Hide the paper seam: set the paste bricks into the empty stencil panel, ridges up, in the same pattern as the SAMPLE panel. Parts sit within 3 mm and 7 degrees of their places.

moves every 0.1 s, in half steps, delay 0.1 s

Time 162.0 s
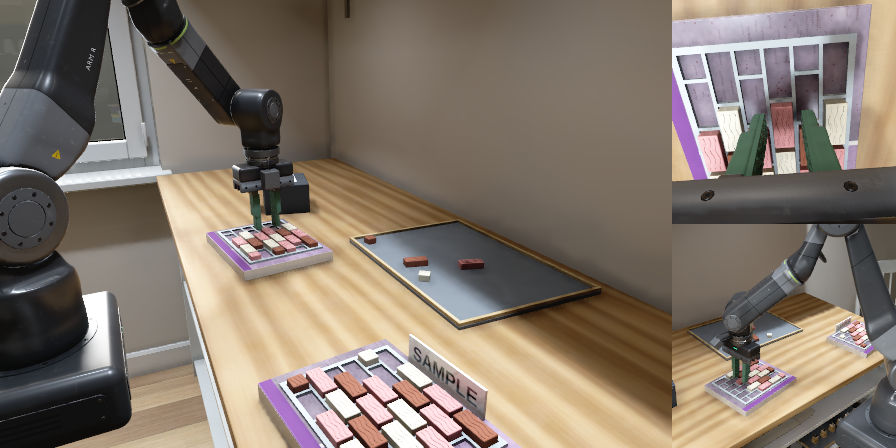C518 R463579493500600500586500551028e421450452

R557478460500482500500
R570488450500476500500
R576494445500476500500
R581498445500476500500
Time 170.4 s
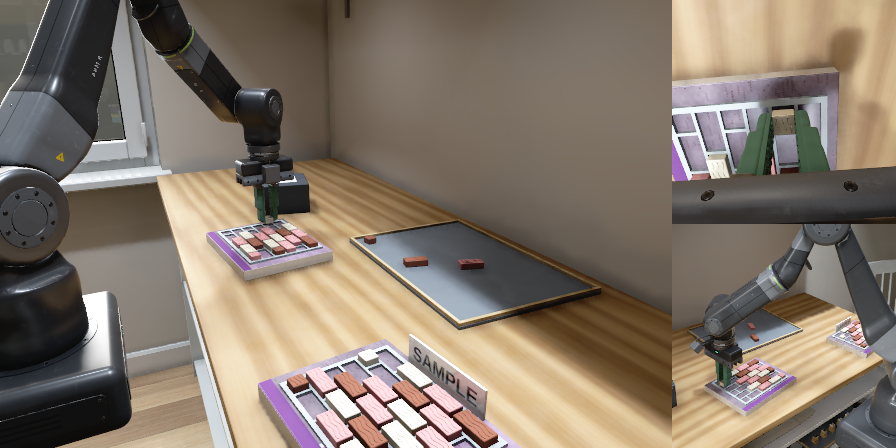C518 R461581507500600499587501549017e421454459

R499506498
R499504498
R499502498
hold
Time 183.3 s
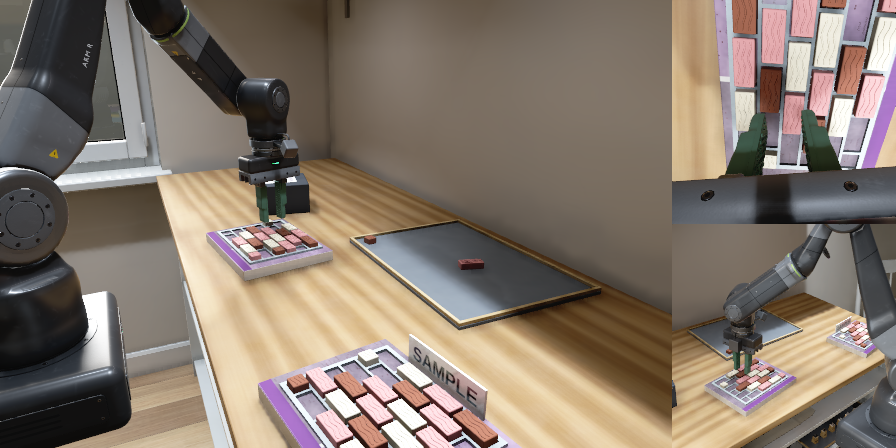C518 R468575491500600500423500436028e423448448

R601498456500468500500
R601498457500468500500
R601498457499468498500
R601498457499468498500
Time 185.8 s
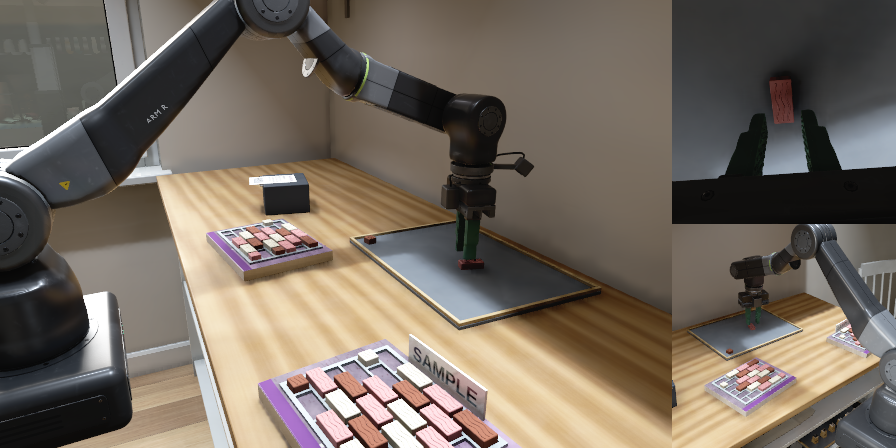C518 R554582456500600500509500400028e474479438

hold
R498506501
R498514501
R498518501
R499516498
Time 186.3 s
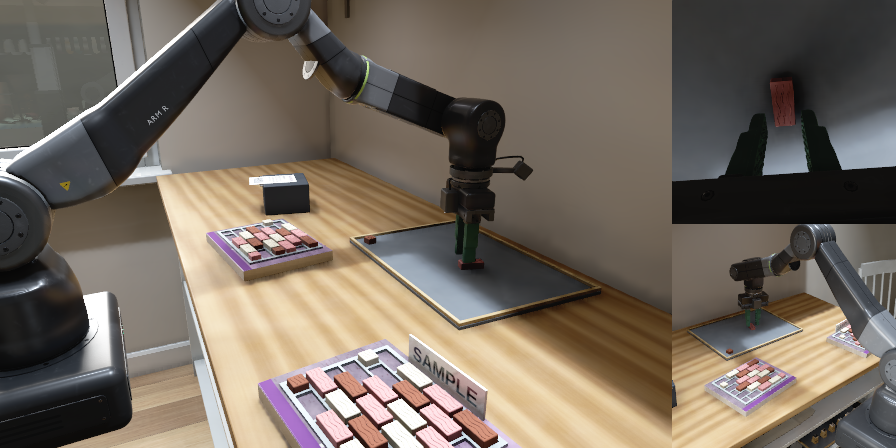C518 R554584457499600500509500400028e475480438

R499512498
R497508499
hold
hold
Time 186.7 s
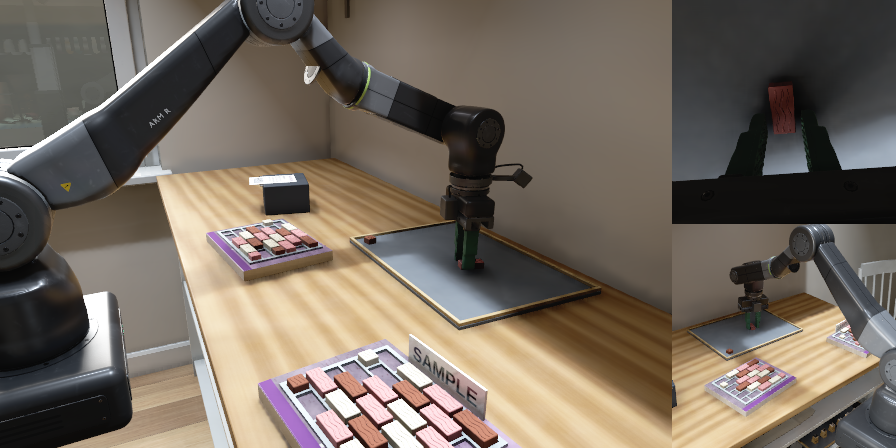C518 R554587456499600500509500400028e476481438

R500498500500500500472
hold
hold
hold
hold
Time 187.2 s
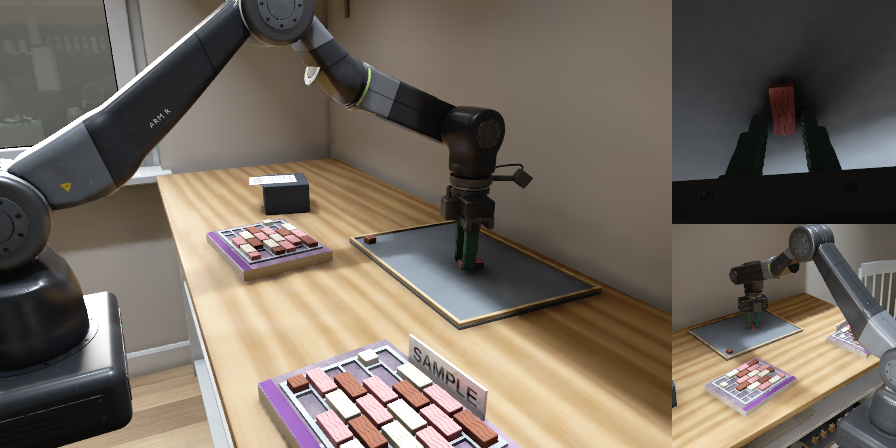C518 R554587456499600500509500400024e476482439

hold
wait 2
R497484499
R496466500
R485450505500504500500
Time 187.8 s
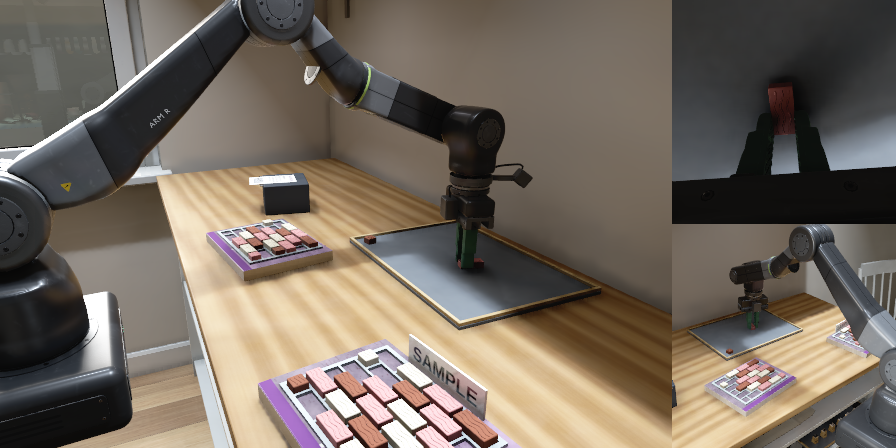C518 R554586456499600500509500400017e475481438

R470446511500512500500
R448458521500518500500
R425476529500524500500
R411488535500528500500
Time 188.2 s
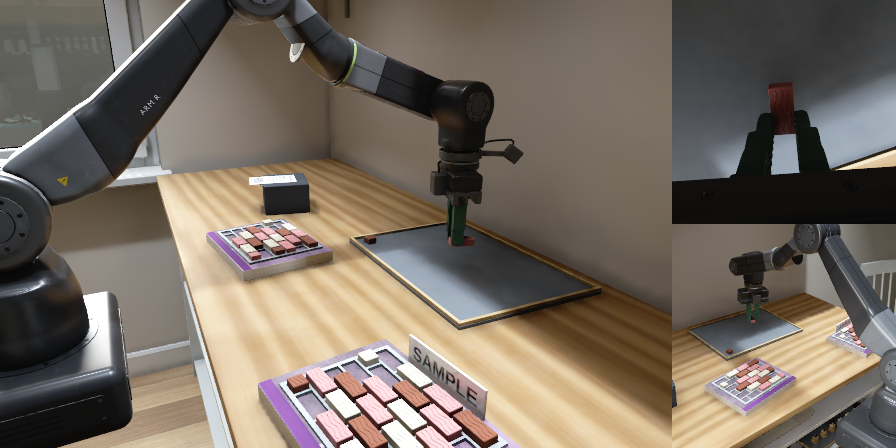C518 R547576459500600500501500400017e469473438

R402494537500530500500
R399498538500530500500
R399498538500528500500
R399498538501528502500
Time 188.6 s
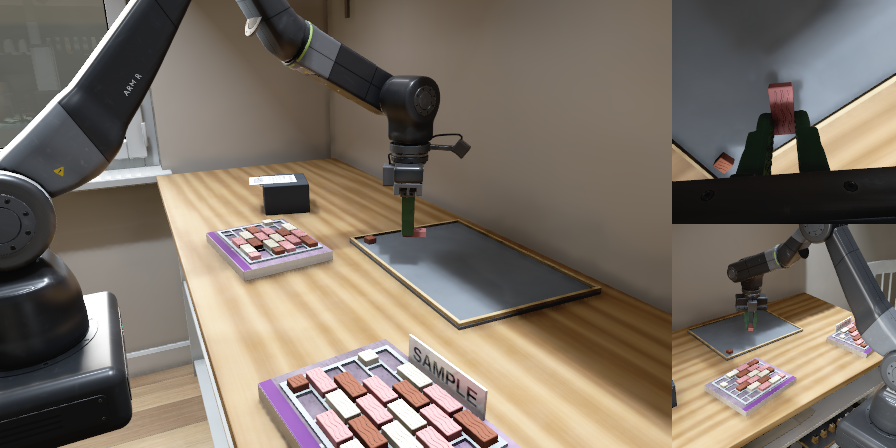C518 R527575467500600500479500402017e456462441

R399498538501528502500
R399498538500530500500
R399496538500530500500
R399496538501528502500
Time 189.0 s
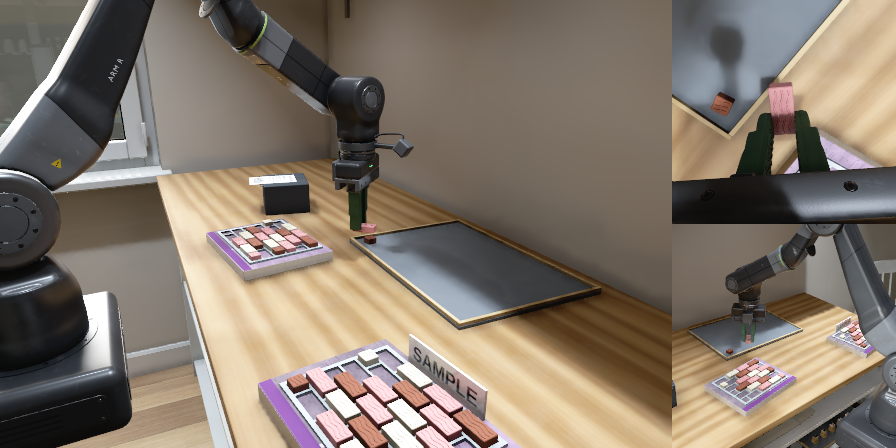C518 R505574476500600500458500409017e443455444

R401498537501528502500
R401498537501530502500
R399498538500530500500
R399498538500528500500
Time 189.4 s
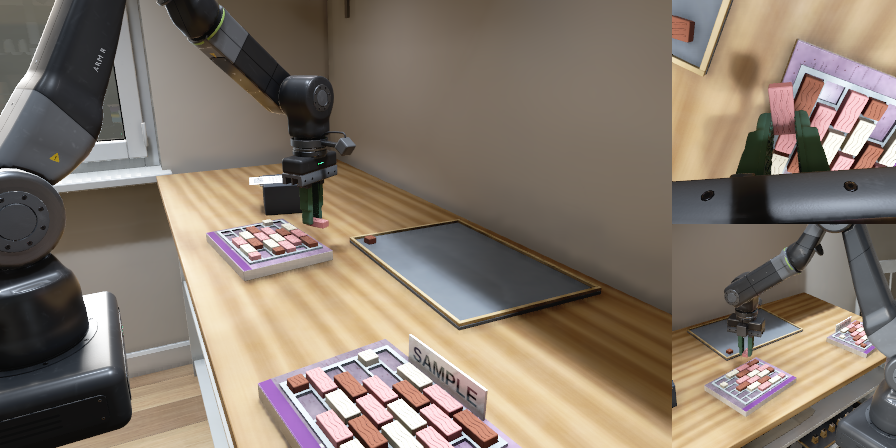C518 R483574484500600500439500420017e431450446

R401500537501528502500
R402504537503530501500
R404510536501530502500
R413514532500526500500
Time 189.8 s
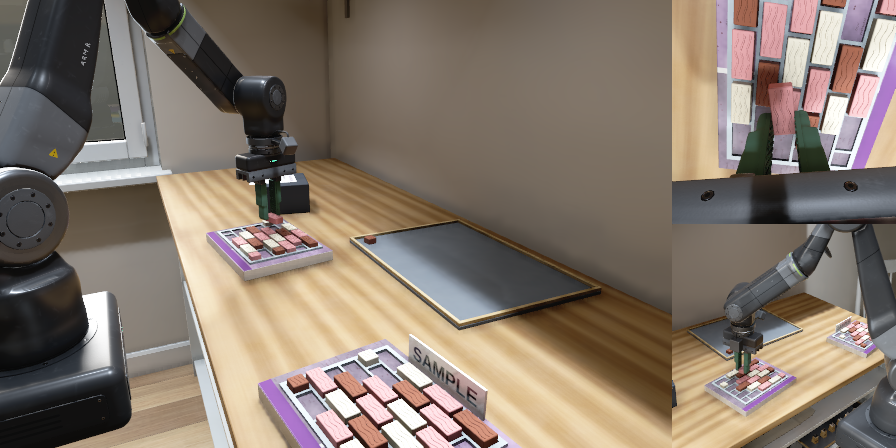C518 R462575493500600500423500436017e419447448

R430514524500524500500
R456510515503516501500
R478508505501508502500
R492504501
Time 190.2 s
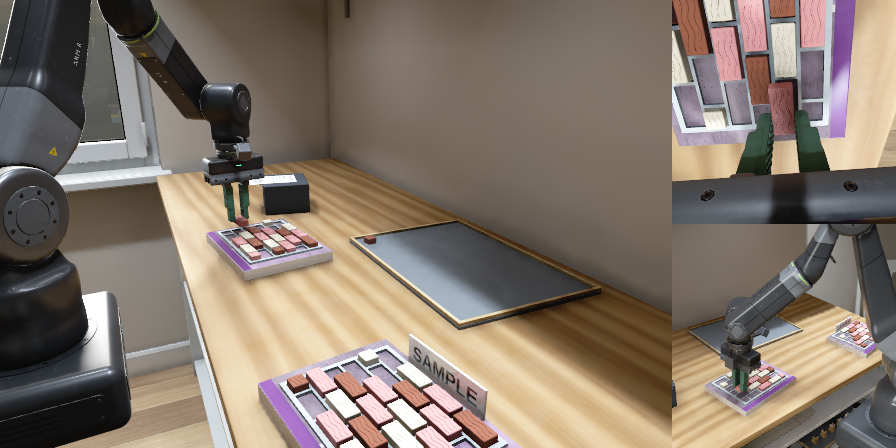C518 R447578499500600500414500450017e412447451

hold
hold
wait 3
R500500496
R502500495
